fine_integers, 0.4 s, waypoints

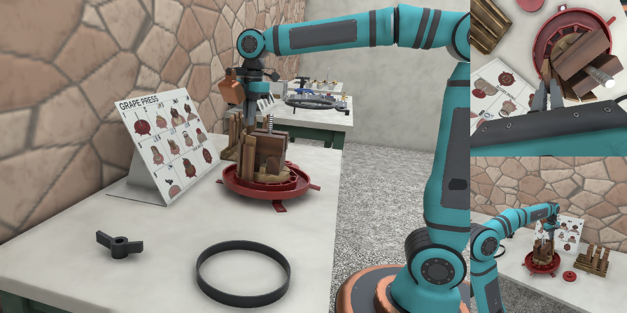R 629 -86 202, 0 0 -100, -81 58 0, 8. Base. Camera 465 961 418, 18 -94 -30, -98 -20 5
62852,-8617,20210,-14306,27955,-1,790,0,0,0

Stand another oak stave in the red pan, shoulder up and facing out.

62605,-8446,17265,-14307,27956,13,0,0,-3,-1
